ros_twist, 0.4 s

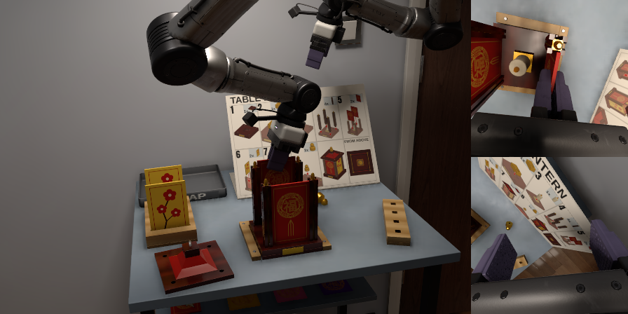R 364 -240 369, 34 -3 -94, 32 -94 14, 94. L 293 70 173, 22 28 -94, 77 -64 -1, 3. Base. Camera -301 895 593, 61 -70 -36, -77 -64 -6

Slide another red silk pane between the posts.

right_twist: {linear: {x: 0.000, y: 0.000, z: 0.000}, angular: {x: 0.00, y: 0.00, z: 0.00}}
right_gripper: {position: 0.094}
left_twist: {linear: {x: 0.000, y: 0.000, z: -0.042}, angular: {x: 0.00, y: 0.00, z: 0.00}}
left_gripper: {position: 0.000}
cmd_vel: {linear: {x: 0.000, y: 0.000}, angular: {z: 0.000}}
